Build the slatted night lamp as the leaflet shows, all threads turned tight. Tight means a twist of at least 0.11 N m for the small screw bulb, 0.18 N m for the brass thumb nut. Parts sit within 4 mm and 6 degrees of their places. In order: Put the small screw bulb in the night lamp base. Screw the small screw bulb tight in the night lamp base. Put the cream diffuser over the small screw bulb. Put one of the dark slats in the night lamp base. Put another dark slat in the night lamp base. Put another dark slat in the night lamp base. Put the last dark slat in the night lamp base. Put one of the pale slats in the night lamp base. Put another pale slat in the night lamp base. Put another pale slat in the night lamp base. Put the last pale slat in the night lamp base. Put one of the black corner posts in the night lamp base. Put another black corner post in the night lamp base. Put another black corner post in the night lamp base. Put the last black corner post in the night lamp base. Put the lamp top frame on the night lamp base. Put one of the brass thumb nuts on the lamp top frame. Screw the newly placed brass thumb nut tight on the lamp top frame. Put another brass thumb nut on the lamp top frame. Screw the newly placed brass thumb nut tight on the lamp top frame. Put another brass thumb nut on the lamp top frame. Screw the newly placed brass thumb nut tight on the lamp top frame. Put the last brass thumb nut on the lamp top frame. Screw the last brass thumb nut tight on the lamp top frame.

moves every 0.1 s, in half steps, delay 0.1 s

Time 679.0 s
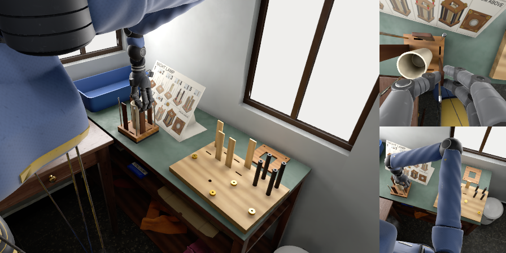C534 R454670533505600495574493434000t500487675i515510677m485510677e520524482

R497498500
hold
hold
hold
hold
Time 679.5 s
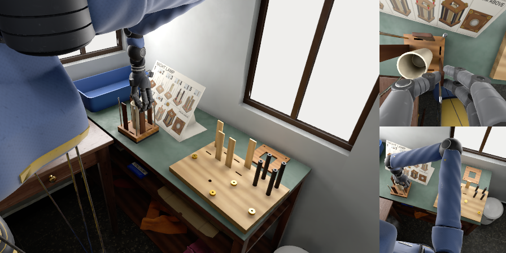C534 R454670533505600495574493434000t500487675i515510677m485510677e520524482

R497498497
Rt500511496i500491497m500492497
Rt500503499i500498499m500498499
Rt500499500i500501500m500501500
Rt500498500i500502500m500502500
Rt500497500i500503500m500503500
Rt500495500i500506500m500507500
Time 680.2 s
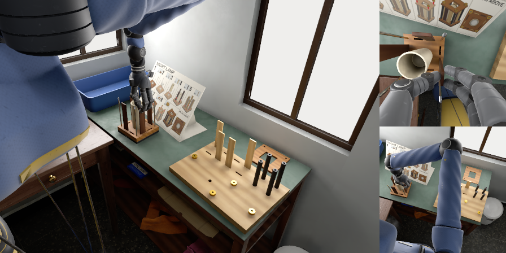C534 R454670533505600495574493434005t500485676i515512678m485512678e520523482

Rt500494500i500506500
Rt500497500i500505500m500505500
hold
hold
R497490500
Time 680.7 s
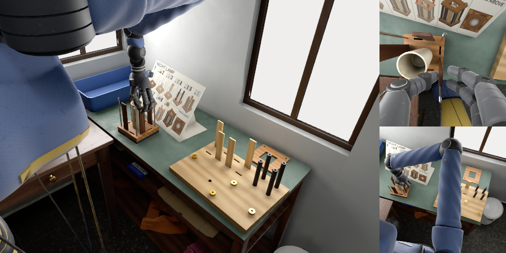C534 R454670533505600495574493434017t500479676i515519678m485519678e520524482

R497464500
R504434498500502500500
R519410493500506500500
R544410488500518500500
R584442479499544502500
